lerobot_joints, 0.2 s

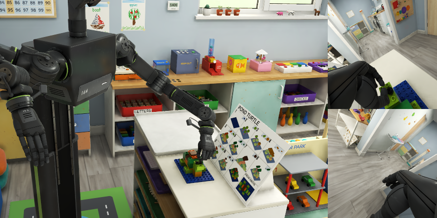R joints 55 139 -60 144 82 -43 47, 278 -441 420, -1 0 -100, 92 -39 -1, 81, tips 13 -10 103, 18 89 104, 3 90 105, -11 90 102, -24 88 86. L joints 19 47 -34 80 88 -56 -43, 469 265 91, -19 -18 -97, -69 73 0, 0, tips 14 -30 92, 16 -47 92, 5 -37 62, -8 -34 55, -18 -33 50. Torso joints 837. Base. Camera 926 -1014 910, -41 82 -40, 88 47 5
{"right_j1.pos": 55.1, "right_j2.pos": 139.1, "right_j3.pos": -60.2, "right_j4.pos": 144.0, "right_j5.pos": 82.4, "right_j6.pos": -43.4, "right_j7.pos": 46.7, "right_grip.pos": 100, "right_thumb_x.pos": 12.6, "right_thumb_y.pos": -10.4, "right_thumb_z.pos": 103.3, "right_index_x.pos": 17.7, "right_index_y.pos": 89.0, "right_index_z.pos": 104.3, "right_middle_x.pos": 3.3, "right_middle_y.pos": 89.6, "right_middle_z.pos": 105.3, "right_ring_x.pos": -10.5, "right_ring_y.pos": 89.9, "right_ring_z.pos": 102.2, "right_little_x.pos": -23.6, "right_little_y.pos": 87.9, "right_little_z.pos": 85.8, "left_j1.pos": 19.4, "left_j2.pos": 46.8, "left_j3.pos": -33.6, "left_j4.pos": 79.5, "left_j5.pos": 87.9, "left_j6.pos": -56.1, "left_j7.pos": -42.7, "left_grip.pos": 0, "left_thumb_x.pos": 13.6, "left_thumb_y.pos": -30.4, "left_thumb_z.pos": 92.1, "left_index_x.pos": 15.9, "left_index_y.pos": -47.0, "left_index_z.pos": 91.8, "left_middle_x.pos": 5.1, "left_middle_y.pos": -36.7, "left_middle_z.pos": 62.3, "left_ring_x.pos": -8.3, "left_ring_y.pos": -33.8, "left_ring_z.pos": 55.5, "left_little_x.pos": -17.8, "left_little_y.pos": -32.7, "left_little_z.pos": 50.3, "t1.pos": 837.0, "forward.pos": 0.0, "left.pos": 0.0, "turn_left.pos": 0.0}

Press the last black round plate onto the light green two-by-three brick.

{"right_j1.pos": 55.1, "right_j2.pos": 139.1, "right_j3.pos": -60.3, "right_j4.pos": 144.0, "right_j5.pos": 82.3, "right_j6.pos": -43.3, "right_j7.pos": 46.7, "right_grip.pos": 100, "right_thumb_x.pos": 12.5, "right_thumb_y.pos": -10.3, "right_thumb_z.pos": 103.3, "right_index_x.pos": 17.8, "right_index_y.pos": 89.0, "right_index_z.pos": 104.3, "right_middle_x.pos": 3.3, "right_middle_y.pos": 89.6, "right_middle_z.pos": 105.3, "right_ring_x.pos": -10.6, "right_ring_y.pos": 89.9, "right_ring_z.pos": 102.2, "right_little_x.pos": -23.7, "right_little_y.pos": 87.8, "right_little_z.pos": 85.8, "left_j1.pos": 20.1, "left_j2.pos": 47.4, "left_j3.pos": -33.2, "left_j4.pos": 79.9, "left_j5.pos": 88.3, "left_j6.pos": -57.2, "left_j7.pos": -42.3, "left_grip.pos": 1, "left_thumb_x.pos": 14.2, "left_thumb_y.pos": -31.1, "left_thumb_z.pos": 91.2, "left_index_x.pos": 15.9, "left_index_y.pos": -47.2, "left_index_z.pos": 91.9, "left_middle_x.pos": 5.1, "left_middle_y.pos": -36.7, "left_middle_z.pos": 62.9, "left_ring_x.pos": -8.0, "left_ring_y.pos": -33.9, "left_ring_z.pos": 56.0, "left_little_x.pos": -17.5, "left_little_y.pos": -32.7, "left_little_z.pos": 50.7, "t1.pos": 837.1, "forward.pos": 0.0, "left.pos": 0.0, "turn_left.pos": 0.0}
